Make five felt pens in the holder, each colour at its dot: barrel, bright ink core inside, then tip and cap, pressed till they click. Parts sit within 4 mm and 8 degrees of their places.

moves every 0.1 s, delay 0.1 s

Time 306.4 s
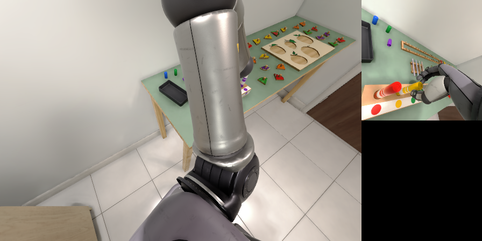C558 R549608363501600503517497599024t512521604i520558605m505558605r492534555e508513301 E452558

R500489499
hold
hold
hold
hold
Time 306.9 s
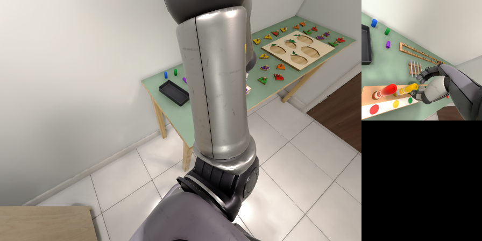C558 R549605363501600503517497599024t512521604i520558605m505558605r492534555e509511299 E452558

hold
R500499499t501513497i499494499m500494498r500500499
Rt500502500i500498500m500497500r499500500
Rt500502501i500497501m500496501r500500501
Rt500499502i500498501m500497501r500500501
Ri500496500m500496500
Rt500504500i500494500m500495500
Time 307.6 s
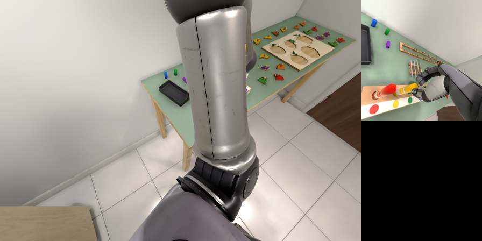C558 R549605363501600503517497599015t512525605i520554606m505552605r492534556e509511299 E452558

Rt500505500i500495500m500495500
Rt501513496i499494498m500495498r500500499
Rt504533483i497484492m499485491r500500498
Rt500505498i499497499m500497499r500500499
Rt501504498i499496499m500497499r500500497
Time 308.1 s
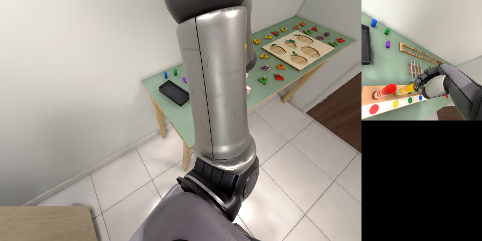C558 R549605363501600503517497599000t513541600i519545603m505543602r492534555e509511299 E452558

Rt500495503i500500501m501502502
Rt499493503i501502501m500504502r500500501
R500502499t500496501i500501500m500502501r500500502
R500505499t500496501i500501500m500502501r500500503
R500509499
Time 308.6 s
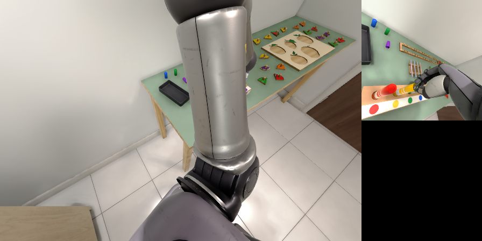C558 R549605363501600503517497599000t513533603i519546605m505546604r492534555e509512299 E452558

R499511500t500498501
R499515499t500503499i500499500m500499500
R499518500t501504499r500500498
R500518500
Rr500500497
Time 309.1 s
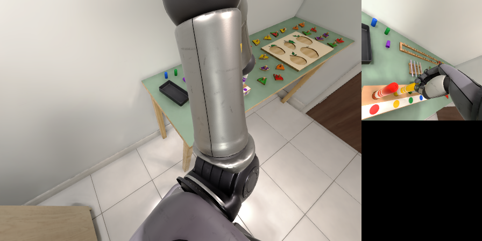C558 R549606364501600504517495598000t512536602i520548605m505543602r492534554e509513303 E452558

Ri499497499
Rt501501500r500501499
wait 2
R499507501e506498499
R499496502e508492491
R499485502t501496501i500501499m500505502e502491486
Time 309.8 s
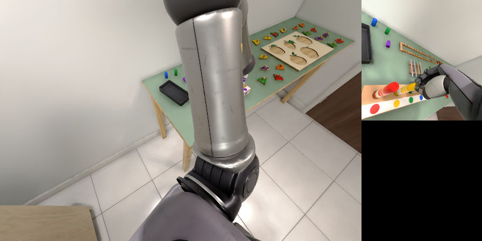C558 R549606363501600503517497598000t512536602i520548605m505543602r492535553e510512301 E452558

R497474504t501488502i500508500m500513503r500499502e489494485
R487466513500499500500t500483502i500513501m500516502r500499503e479499488
R474466524500497500500i500511501m500513501e473506494
R462476538499496500500i500506500e470513505
R455486546499496500500t500496500e474518512
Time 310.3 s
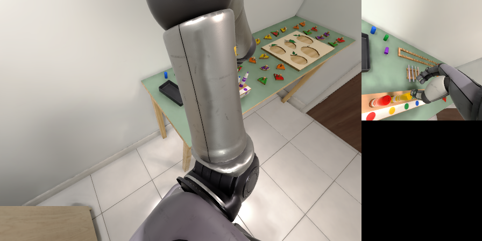C558 R543595369500600502514498599028t512519605i520560606m505561605r492534555e502512297 E452558

R452495551499496500500
R450500551500496500500
R450505551500496500500
R451509551500496501500
R451513551500496501500e483539529
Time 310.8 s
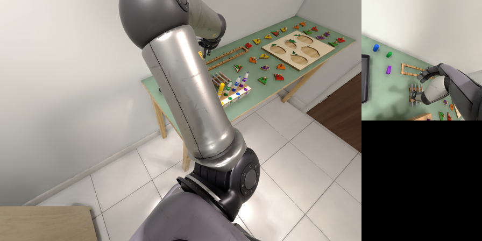C558 R524595390501600501509499600031t512517604i520561605m505561605r492534555e493523305 E452558

R452517550500496501500e486542530
R453522549500496500500e489546530
R454526547500496500500e495548530
R457533544500496501500e500552530
R461540540500496501500
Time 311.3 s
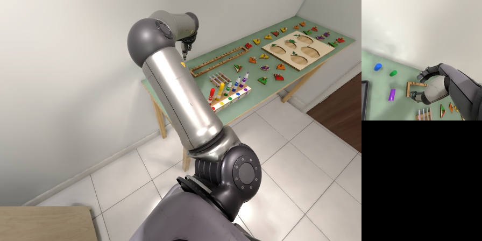C558 R505605410501600500503500600031t512517604i520561605m505562605r492534555e489542317 E452558

R469547532501496501500
R477550524501497500500
R486544515
R493534507
R497520502
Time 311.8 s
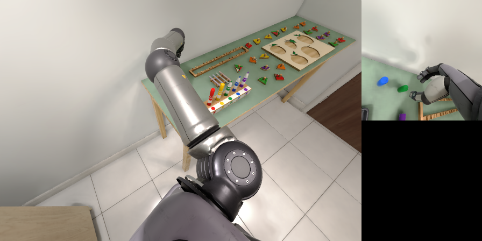C558 R496623420501600499500501600031t512517604i520561605m505562605r492534555e492560325 E452558

hold
hold
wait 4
R501498499
R502498499
hold
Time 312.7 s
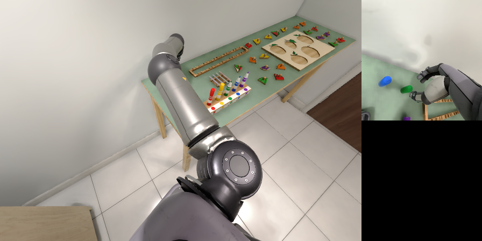C558 R496625421500600500500500600031t512517604i520561605m505562605r492534555e492561325 E452558

hold
hold
R500507498
R500516498t500503500i500497500m500497500
R500522498t500505499m500498499
R500522499t500502500i500498500m500497500
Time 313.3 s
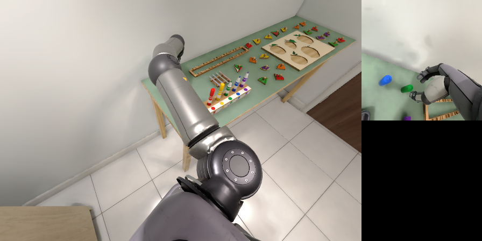C558 R496628420500600500500500600028t513519604i520559605m505560605r492534555e493563326 E452558

R500519499t500505499i500498499m500497499r500500499
R500516499t500499500i500499500m500501500r500501500
R500510499i500501500m501500500r500500501
Rt500498501m500501501r500500501
Ri500501500
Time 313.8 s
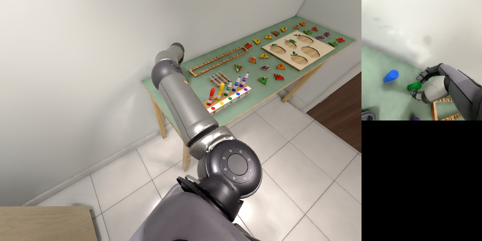C558 R496636420500600500500500600025t512521604i520558605m505559605r492534556e494567327 E452558

Rt500503500i500496500m500496500
Rt500505500m500495500
Rt500505500i500495500m500494500
Rt500504500i500495500m500495500
Rt500504500i500495500m500494500
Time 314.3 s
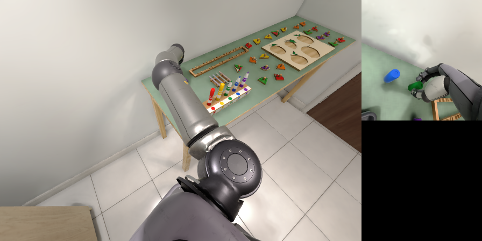C558 R496636420500600500500500600016t513525605i520554605m505553606r492534556e494567327 E452558

Rt500504500i500495500m500494500
Rt500499500i500495500m500500499
Rt500505498i500499499m500498498r500500499
Rt501512496i499497498m500495497r500500498
Rt502516495i499496498m500493498r500500497
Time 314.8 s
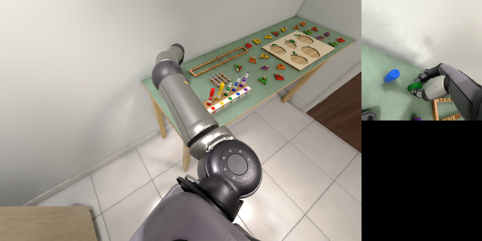C558 R496636420500600500500500600012t512525605i520550605m505551605r492534555e494567327 E452558

Rt501512497m500494498
Rt501510497r500500498
Rm499494497r500500498
Rt501511497r500500498
hold
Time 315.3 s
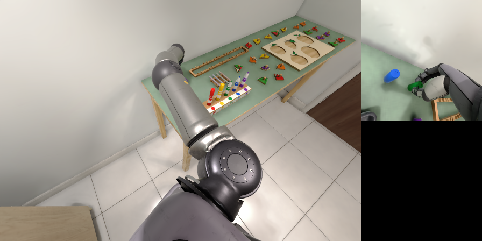C558 R496636420500600500500500600011t513527604i520550605m505550605r492534552e494567327 E452558

Rr500500498
Rt501512496i499494498r500500498
R500493499r500500498
R500483499r500501498e497494499
R501469498
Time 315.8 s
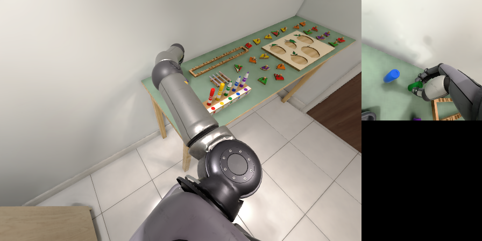C558 R496634420500600500500500600010t513527604i520550605m505550605r492534549e493566326 E452558

R503455496
R508445492
R515439488t501511497r500501499
R523439482e497452484
R531442476501500500500e500449481
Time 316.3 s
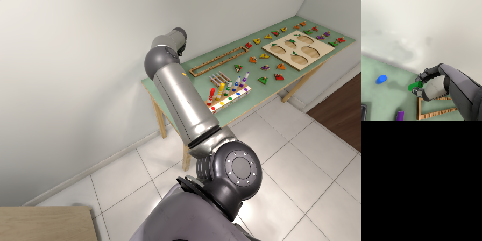C558 R500614418500600500500500600010t513527604i520550605m505550605r492536547e491552323 E452558

R538449470e504448479
R544456465501500500500t501512496m500494498e509448478
R549464461501500500500t501514495i498493497m500493497e514451477
R552472459t501515495m500492497e519455478
R553479457501500500500e523458478
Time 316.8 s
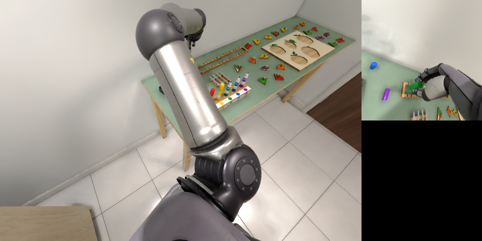C558 R517597404500600502499498600010t513527604i520550605m505550605r492536547e495531314 E452558

R555484457e527462479
R556488456501500500500e531465480
R556492456
R556496456501500499500
R555501456e540475483
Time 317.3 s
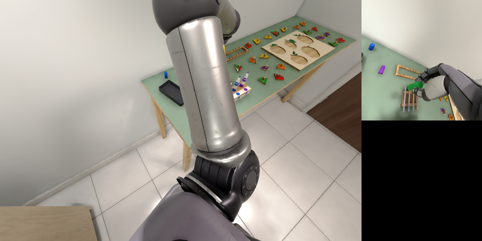C558 R539592387500600504499496600010t513527604i520550605m505550605r492536547e508516305 E452558

R554507457e536483488
R552513458501500500500e524494498
R544519465e516502506
R532522475e514505510
R518520485e513504509
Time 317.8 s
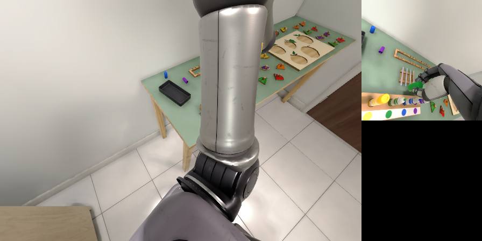C558 R559598372500600505500495600010t513527604i520550605m505550605r492536547e518513304 E452558

R509512492500500499500
hold
hold
hold
R499500500
hold
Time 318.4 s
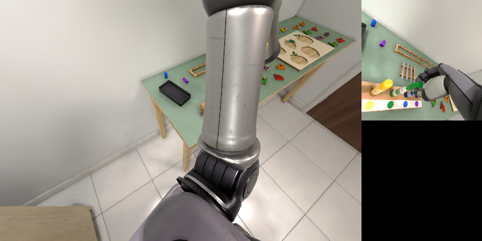C558 R561601370500600505499495600010t513527604i520550605m505550605r492536547e520513305 E452558

R497501499501500497500
R496503498501500495500
R495505498501500494500
R496508498
R498510499
R499511499
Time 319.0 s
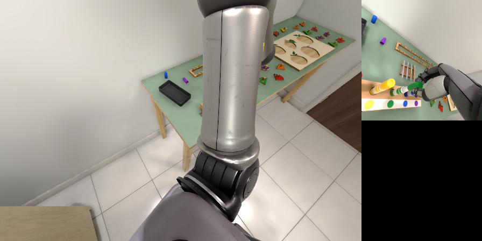C558 R560603370506600506499494600010t513527604i520550605m505550605r492536547e519514305 E452558

R500511499
R499511499
R499511499
R499511499t501511497i499495499m500494498
R500508499t500504499i500498499m500498499
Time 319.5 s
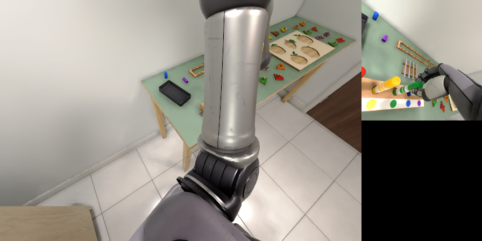C558 R560608370506600506499494600010t513527604i520550605m505550605r492536547e520515308 E452558

Rt500499500i500501500m500501500
Rt500498500i500502500m500502500
Rt500497500i500503500m500503500
Rt500496500i500504500m500504500
Rt500496500i500505500m500506500r500499504
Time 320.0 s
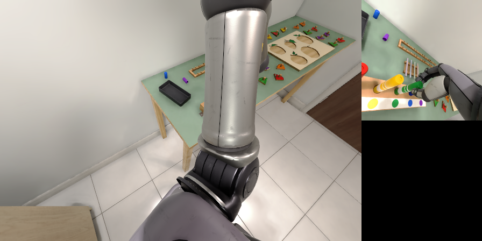C558 R561610370506600506499494600016t512524604i520553605m506553606r492536547e521516308 E452558

hold
Rr500499505
Rm500500499r500499505
R499497500
R499490500
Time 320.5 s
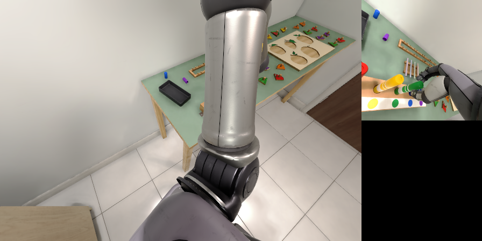C558 R561610370506600506499494600024t512521604i520557605m506558605r492534554e521516308 E452558

R499482500r500500501
R499483499i500501500
hold
hold
hold
